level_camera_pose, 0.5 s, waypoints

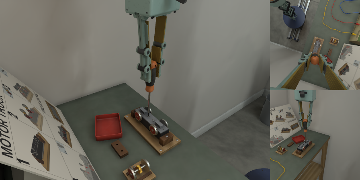R 48 248 494, 2 100 0, -69 1 -72, 32. Camera 477, 0 54 84, 100 0 0
R512562373502600500431501428032

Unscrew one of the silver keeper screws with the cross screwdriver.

R512563373502600501508501400022
